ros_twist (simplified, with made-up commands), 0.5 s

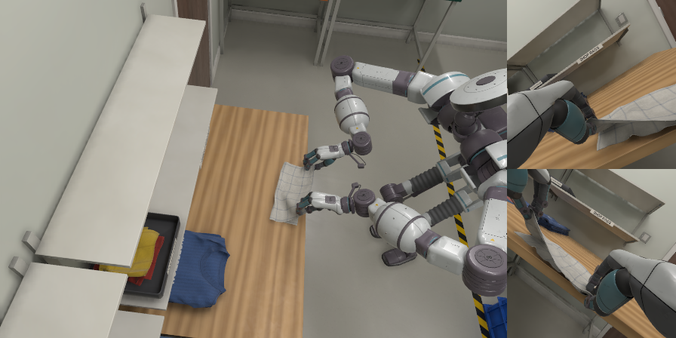R 667 -149 800, 47 -8 -88, 87 -14 48, 12, tips 21 41 153, 30 73 154, 6 74 154. L 794 90 859, 48 -16 -86, -82 26 -50, 0, tips 20 -53 151, 30 -68 155, 6 -68 153. Base. Camera 1257 766 2194, -19 -55 -81, -97 23 7

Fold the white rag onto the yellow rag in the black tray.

right_twist: {linear: {x: -0.002, y: 0.000, z: 0.002}, angular: {x: 0.00, y: 0.00, z: 0.00}}
right_gripper: {position: 0.019}
right_thumb: {thumb_x: 0.000, thumb_y: -0.008, thumb_z: 0.001}
right_index: {index_x: 0.000, index_y: 0.009, index_z: 0.000}
right_middle: {middle_x: 0.000, middle_y: 0.008, middle_z: 0.000}
left_twist: {linear: {x: 0.000, y: 0.000, z: 0.000}, angular: {x: 0.00, y: 0.00, z: 0.00}}
left_gripper: {position: 0.000}
left_thumb: {thumb_x: 0.000, thumb_y: 0.000, thumb_z: 0.000}
left_index: {index_x: 0.000, index_y: 0.000, index_z: 0.000}
left_middle: {middle_x: 0.000, middle_y: 0.000, middle_z: 0.000}
cmd_vel: {linear: {x: 0.000, y: 0.000}, angular: {z: 0.000}}
